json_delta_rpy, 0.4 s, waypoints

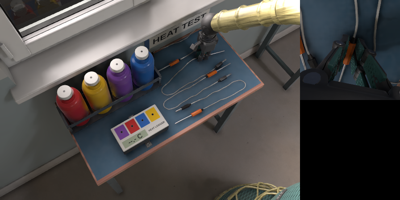R 799 -316 20, 0 0 -100, 88 -48 0, 16. Base. Camera 449 388 1195, 28 -29 -92, -71 -70 0

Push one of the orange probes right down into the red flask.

{"arm": {"position": {"x": -1.4, "y": 5.9, "z": 19.5}, "rotation": {"roll": 2.1, "pitch": -0.8, "yaw": -0.3}, "grip": 0.00}}
